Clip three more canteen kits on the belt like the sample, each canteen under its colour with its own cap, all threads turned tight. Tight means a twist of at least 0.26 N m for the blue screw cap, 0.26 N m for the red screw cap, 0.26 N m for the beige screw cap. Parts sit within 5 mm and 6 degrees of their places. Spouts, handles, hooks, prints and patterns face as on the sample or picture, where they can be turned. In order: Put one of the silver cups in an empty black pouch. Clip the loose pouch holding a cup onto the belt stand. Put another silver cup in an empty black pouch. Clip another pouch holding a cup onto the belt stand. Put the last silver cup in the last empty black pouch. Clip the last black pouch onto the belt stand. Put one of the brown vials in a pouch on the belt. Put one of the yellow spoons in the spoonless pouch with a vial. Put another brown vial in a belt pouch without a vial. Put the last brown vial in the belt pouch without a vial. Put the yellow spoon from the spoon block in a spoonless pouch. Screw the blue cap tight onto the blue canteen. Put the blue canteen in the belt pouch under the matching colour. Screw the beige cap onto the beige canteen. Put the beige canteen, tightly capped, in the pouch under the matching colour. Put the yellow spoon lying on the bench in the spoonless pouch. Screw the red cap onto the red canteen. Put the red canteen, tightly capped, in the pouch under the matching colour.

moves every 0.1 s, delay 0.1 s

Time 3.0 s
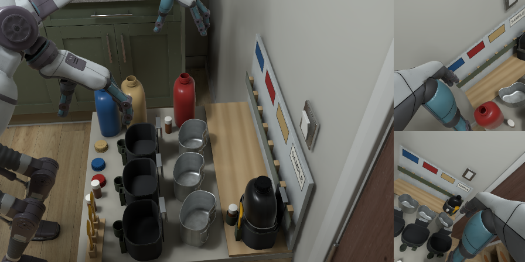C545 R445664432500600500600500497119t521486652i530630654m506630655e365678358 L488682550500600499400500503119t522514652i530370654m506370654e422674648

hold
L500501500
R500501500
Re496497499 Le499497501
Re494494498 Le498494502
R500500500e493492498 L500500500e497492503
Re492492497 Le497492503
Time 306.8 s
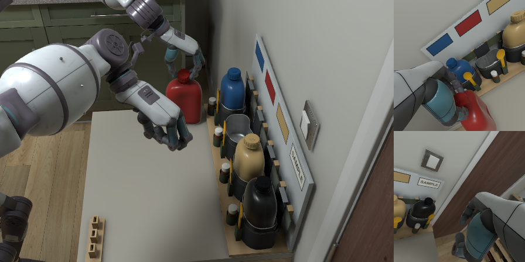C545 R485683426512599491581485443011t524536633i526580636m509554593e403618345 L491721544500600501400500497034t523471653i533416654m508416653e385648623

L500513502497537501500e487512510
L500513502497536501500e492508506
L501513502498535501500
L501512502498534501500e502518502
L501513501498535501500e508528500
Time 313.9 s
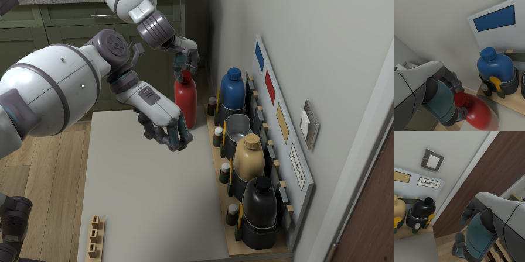C545 R486683426512599491581485443011t524536633i526580636m509554593e403618345 L491722544500600499443499418033t521470653i534415654m509416654e405639604

L499509502499551500500e459516539
L499509502499550501500e461518535
L499509502499549501500e464520531
L499509502499546501500e470516524
L499509502499542500500e477515518
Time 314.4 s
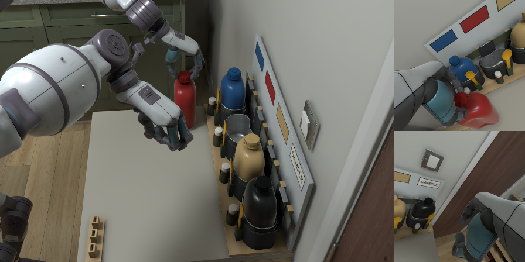C545 R486683426512599491581485443011t524536633i526580636m509554593e403618345 L491721544500600500401500488033t521470653i534415654m509416654e387646621

L500510502499538501500e485513512
L500510502499536501500e490509508
L501510502499535501500e497512504
L501509502499534501500e500520504
L501509502499534501500e504530503
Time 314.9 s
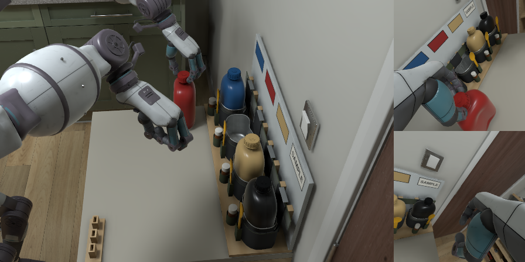C545 R486683426512599491581485443011t524536633i526580636m509554593e403618345 L491721544501600500413501550033t521470653i534415654m509416654e380650626

L501509502499536501500e511533499
Re500500500 L501509502499537501500e516529494
L501509502499537501500e521519489
L501509502500536501500
L501509501500532501500
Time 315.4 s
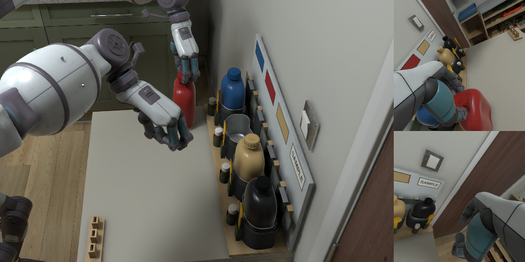C545 R486683426512599491581485443011t524536633i526580636m509554593e403618345 L492721545501600499457502590033t521470653i534415654m509416654e385662625

L501509501501525500500
L501507501501516500500
L500504501t504468490m499515495
L500502501t502484496i499508498m500507497
L500501501t500500499i500500501m501500500
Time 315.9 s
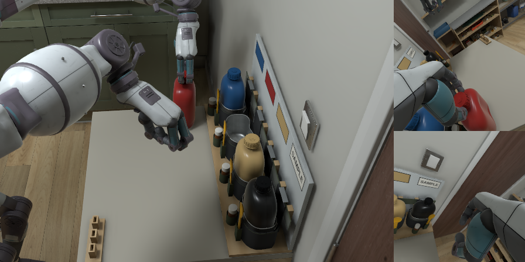C545 R486684426512599491581485443011t524536633i526580636m509554593e403618345 L492721545502600499487501599034t521470653i534415654m508416654e392665620

L501500501500500500500t500501500i500499500m501500500
Lm500499500
Lt500499500i500499499
Lt500500499i500498500m499499500
Lt500504500i500495500m500494500
Lt500509500i499490500m500489500
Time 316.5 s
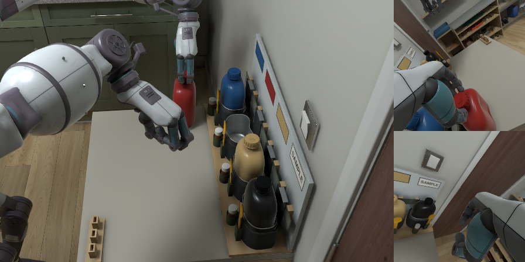C545 R486683426512599491581485443011t524536633i526580636m509554593e403618345 L492721545501600499487501599040t521473652i534412654m509414654e392665620

hold
Li500496500
L500500500500496500500
L499500500500490500500t501500500e493495505
L499499500500481500500t501500500
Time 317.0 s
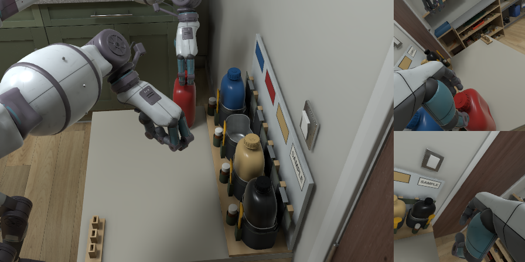C545 R486684426512599491581485443011t524536633i526580636m509554593e403618345 L492721545501600499483501599057t521481652i534403654m509403654e392665621

L499499500500473500500t500499500
L499499501499467499500t500500501
L499500500499464499500e477492514
L499500500499463499500
L500499499500464499500
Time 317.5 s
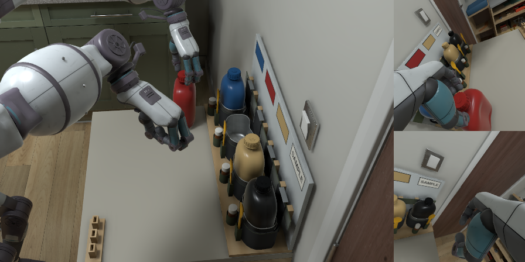C545 R486683426512599491581485443011t524536633i526580636m509554593e403618345 L492721545501600499437501578057t521481653i534403654m509403654e383662626

L499501499500465499500
L500500499500465499500
L500500500500463499500
L500500499500462499500
L500500499500459499500e513495492
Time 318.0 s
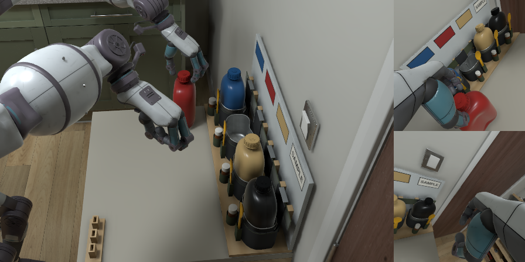C545 R486684426512599491581485443011t524536633i526580636m509554593e403618345 L491721545501600499404501527057t521481653i534403654m509403654e379659628

L500500499500456499500
L500500499501453499500e529491481
L501499499501452500500e537488473
L501499499501452500500
L500501499501451500500e542490465
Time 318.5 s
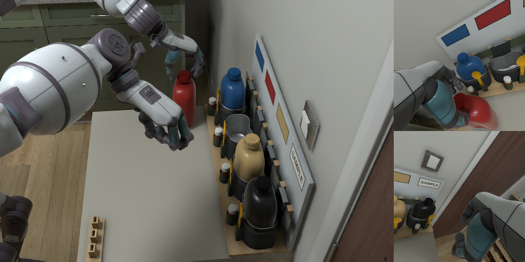C545 R486684426512599491581485443011t524536633i526580636m509554593e403618345 L491721545502600498412500452057t521481653i534403654m509403654e390656621

L500500499501451500500
L501500499501451501500e540494462
L501501499501451502500t500496500i499504500m500503500e537487460
L501500499501452502500t500495499i499502500m500502500e533471456
L501499499501455501500t501483497i499508499m500507498e527464457
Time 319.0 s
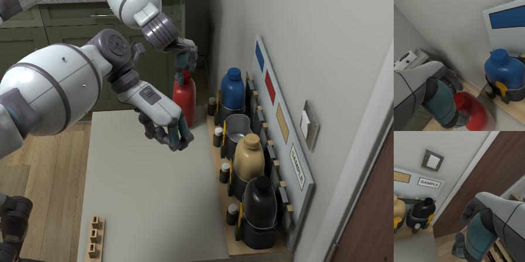C545 R486683426512599491581485443011t524536633i526580636m509554593e403618345 L491722544502600498477498403054t521479653i534405654m509405654e409652605

L500499500501460501500t500499500i500501500m500502500e520466462
L500499500501468502500t500493500i500505500m500504500e515477470
L500499500500476503500t499507501i501498500m500498501
L500499500500485502500i500498501
hold
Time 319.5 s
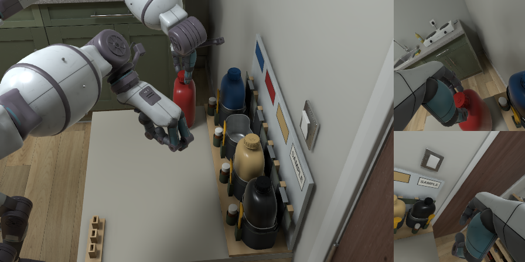C545 R486684426512599491581485443011t524536633i526580636m509554593e403618345 L492722544501600499534498406044t521473653i534409654m509408654e418639590

L500500500i500499500
L500500500500500501500
hold
L500500500
Lt501498500i500501500m500501500
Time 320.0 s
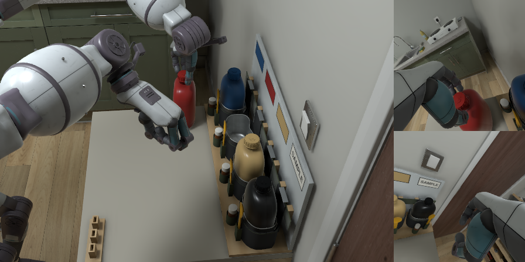C545 R486684426512599491581485443011t524536633i526580636m509554593e403618345 L492722544500600499537499407050t521477653i534407654m509407654e419640589

L498498500t501495500i500504500m500504500
L497497501
Lt500496500i500504500m500504500
Lt500497500i500504500m500504500
Lt500497500i500504500m500504500
L500501500t500502500i500499500m500504500
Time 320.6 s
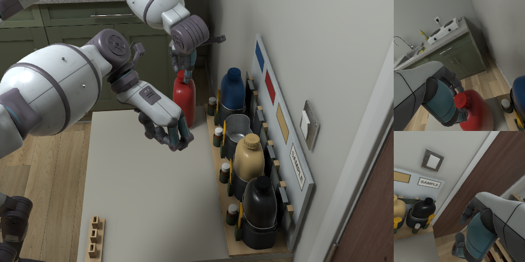C545 R486684426512599491581485443011t524536633i526580636m509554593e403618345 L491721544500600499537499407039t522472653i534412654m509412654e419640589

Lm500504500
L500502500t500492499i499504500m500502500
L500503500t502476495i499512498m500507497
L500506500500501500500t503464490i498517496m500513495
L500509500500507500500t504464488i498518495m499515494
